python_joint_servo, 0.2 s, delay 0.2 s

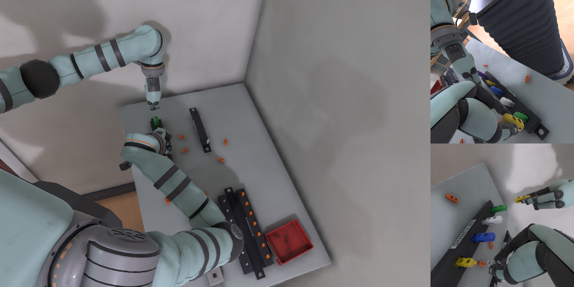R joints 36 32 -51 125 42 -116 67, 431 -105 81, 21 -36 -91, 87 50 1, 0, tips 12 32 104, 13 49 105, 6 37 61. L joints 74 10 -39 51 118 -128 -52, 530 5 119, 20 14 -97, 79 57 24, 4, tips 13 -27 105, 14 -50 106, 6 -37 53. Torso joints 237. Base. Camera 40 -359 865, 51 15 -85, 41 -91 9
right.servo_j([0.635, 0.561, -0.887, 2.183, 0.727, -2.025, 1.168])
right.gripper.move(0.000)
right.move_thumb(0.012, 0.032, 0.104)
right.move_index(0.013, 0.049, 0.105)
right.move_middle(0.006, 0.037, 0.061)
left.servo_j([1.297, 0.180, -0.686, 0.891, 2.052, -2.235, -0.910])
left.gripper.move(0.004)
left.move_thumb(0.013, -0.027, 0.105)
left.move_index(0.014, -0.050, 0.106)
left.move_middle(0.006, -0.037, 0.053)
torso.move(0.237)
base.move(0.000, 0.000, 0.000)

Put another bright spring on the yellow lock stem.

right.servo_j([0.611, 0.538, -0.904, 2.207, 0.712, -2.064, 1.187])
right.move_thumb(0.013, 0.033, 0.104)
right.move_index(0.013, 0.047, 0.105)
left.servo_j([1.297, 0.179, -0.686, 0.889, 2.051, -2.234, -0.911])
left.gripper.move(0.000)
left.move_thumb(0.014, -0.035, 0.103)
left.move_index(0.014, -0.042, 0.103)
